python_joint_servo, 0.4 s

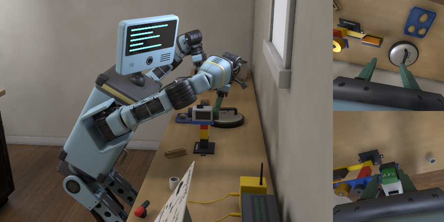R joints 148 11 -94 69 128 -109 -119, 497 -48 255, -26 0 -97, 1 -100 0, 50. L joints 156 65 -79 115 -67 113 -123, 402 323 300, 21 -1 -98, -1 100 -1, 58. Torso joints 346. Base. Camera 553 -1615 792, -17 93 -33, 99 17 -3
right.servo_j([2.588, 0.200, -1.641, 1.197, 2.230, -1.895, -2.072])
right.gripper.move(0.050)
left.servo_j([2.717, 1.128, -1.383, 2.007, -1.164, 1.967, -2.154])
left.gripper.move(0.058)
torso.move(0.346)
base.move(0.000, 0.000, 0.000)

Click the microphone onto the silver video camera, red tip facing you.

right.servo_j([2.627, 0.169, -1.605, 1.067, 2.234, -1.996, -2.103])
right.gripper.move(0.041)
left.servo_j([2.717, 1.127, -1.383, 2.007, -1.163, 1.967, -2.153])
